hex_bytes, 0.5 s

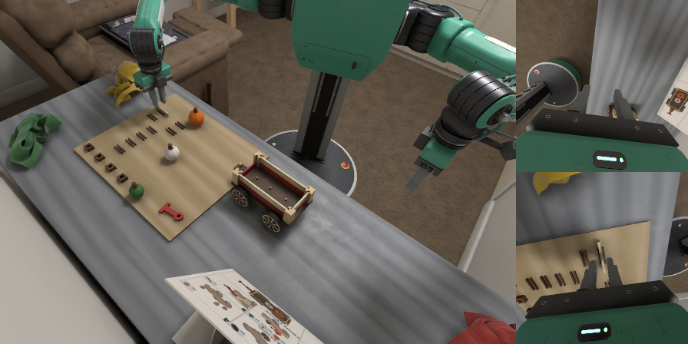R -293 667 831, 1 100 -1, 65 0 76, 20. L 376 494 401, -2 100 0, -66 -1 -75, 46. Camera 724, 5 78 63, 100 -6 0

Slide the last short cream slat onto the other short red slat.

7FA7FF8628008007FFD1B8027FE8008008007FF95E
